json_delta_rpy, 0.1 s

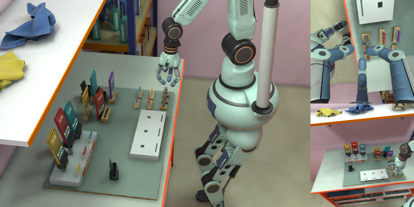R 299 51 177, 6 5 -100, 63 -78 0, 25, tips 0 -26 145, 16 9 144, -16 9 144. Base. Camera 514 1472 1231, -9 -77 -63, -99 11 0

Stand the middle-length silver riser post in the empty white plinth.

{"arm": {"position": {"x": -0.2, "y": -15.6, "z": -13.7}, "rotation": {"roll": -0.7, "pitch": 0.9, "yaw": 0.3}, "grip": 0.05, "thumb": {"thumb_x": 0.0, "thumb_y": 10.4, "thumb_z": -5.2}, "index": {"index_x": -11.8, "index_y": -6.8, "index_z": -7.1}, "middle": {"middle_x": 11.8, "middle_y": -7.8, "middle_z": -7.1}}}
